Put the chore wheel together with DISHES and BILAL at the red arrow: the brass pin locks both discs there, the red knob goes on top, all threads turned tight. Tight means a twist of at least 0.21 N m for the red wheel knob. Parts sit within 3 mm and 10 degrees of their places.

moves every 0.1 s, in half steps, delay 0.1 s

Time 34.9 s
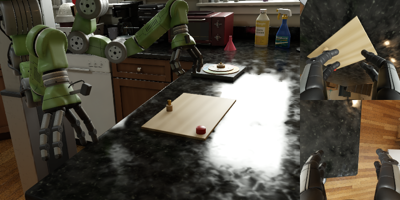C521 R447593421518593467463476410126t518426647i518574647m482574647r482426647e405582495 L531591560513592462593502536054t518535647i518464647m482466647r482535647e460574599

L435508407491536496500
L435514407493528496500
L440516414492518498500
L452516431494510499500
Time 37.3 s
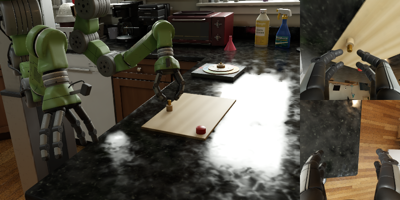C521 R447593421518593467463476410126t518426647i518574647m482574647r482426647e405582495 L512607530505588453599500510035t518525647i518474647m482475647r482525647e452588595

L499508502t500496500i500504500m500504500r500496500
Lt500500501i500501500m500501500r500499500
Lt500495498i500509498m500509498r500491498
Lt500499500i500501500m500501500r500499500
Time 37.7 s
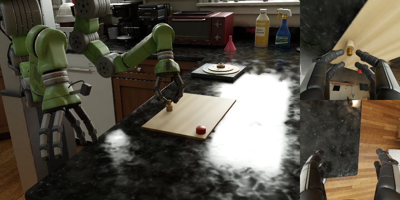C521 R447593421518593467463476410126t518426647i518574647m482574647r482426647e405582495 L512608530505588453599500511027t518521647i518478646m482480646r482521646e451589595

Lt500495499i500505499m500505499r500495499
Lt500502501i500498501m500496501r500504501
Li500498501
hold
Lt500498501i500501501m500502501r500498501
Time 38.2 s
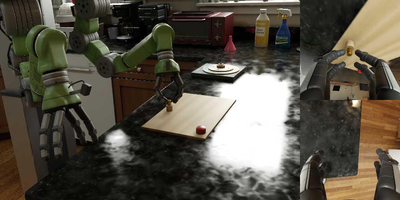C521 R447593421518593467463476410126t518426647i518574647m482574647r482426647e405582495 L512608530505588453599500511024t518520647i518480646m482480646r482520646e451589595

Lt500495500i500504500m500504500r500496500
L497498501t500495500i500505500m500505500r500495500
Lt500494500i500505500m500505500r500495500
Lt500495500i500505500m500505500r500495500
Lt500495500i500505500m500505500r500495500
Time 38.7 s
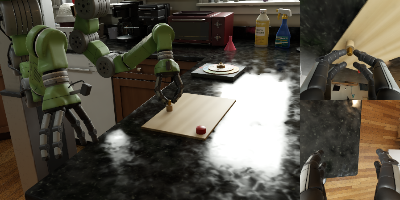C521 R447593421518593467463476410126t518426647i518574647m482574647r482426647e405582495 L512608530505588453599500511014t518514647i518484647m482485647r482515647e451589595

Lt500499500i500501500m500505500r500495500
Lt500500499i500500499m500505500r500495500
Li500500499m500505500r500495500
Lm500505500r500495500
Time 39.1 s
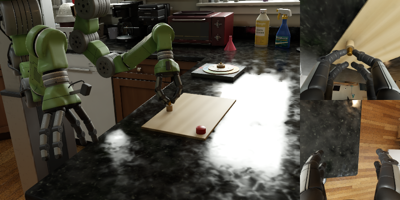C521 R447593421518593467463476410126t518426647i518574647m482574647r482426647e405582495 L512608530505588453599500511012t518513647i518485647m482491647r482510647e451589595

Lt500496499i500506498m500504498r500496498
Lt500491497i500512496m500509495r500491495
Lt500488495i500518493m500514492r500486492
Lt500488495
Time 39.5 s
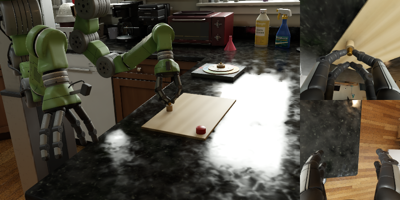C521 R447593421518593467463476410126t518426647i518574647m482574647r482426647e405582495 L512608530505588453599500511008t518511646i518487646m482495645r482506645e451589595

L497498501m500514493r500486493
L497486501
L499472502
L499458502
L501450507
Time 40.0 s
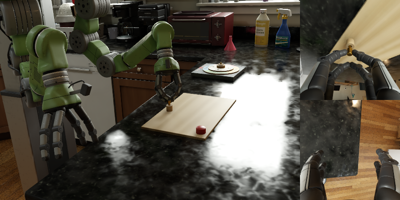C521 R447593421518593467463476410126t518426647i518574647m482574647r482426647e405582495 L512605530505588453599500511008t518511646i518487646m482495645r482506645e452588595

L514440530500496500500
L528436556500490500500
L541450579500482500500
L549470594500472500500e503476521
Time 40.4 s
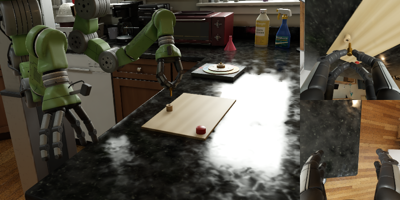C521 R447593421518593467463476410126t518426647i518574647m482574647r482426647e405582495 L515594536507588453599500514008t518511646i518487646m482495645r482506645e455582595

L552488602500464500500
L553496603500458500500
L554502601502454501500
L554500601502452501500
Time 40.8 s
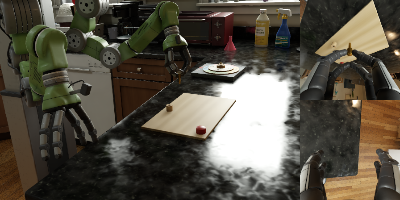C521 R447593421518593467463476410126t518426647i518574647m482574647r482426647e405581496 L526590556518588455593500538008t518511646i518487646m482495645r482506645e455580600

L552500600503452499500
L553500603503452499500
L553500603500452500500
L552500602500452500500
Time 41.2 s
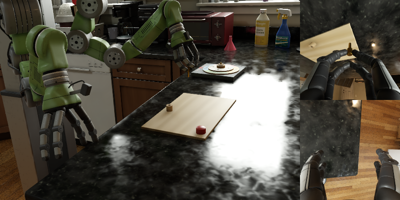C521 R447593421518593467463476410126t518426647i518574647m482574647r482426647e405581496 L538589578531588465574500567008t518511646i518487646m482495645r482506645e457581603

L552500602503452499500
L552500602503452499500
L552500602503452499500
L552500602501452498500
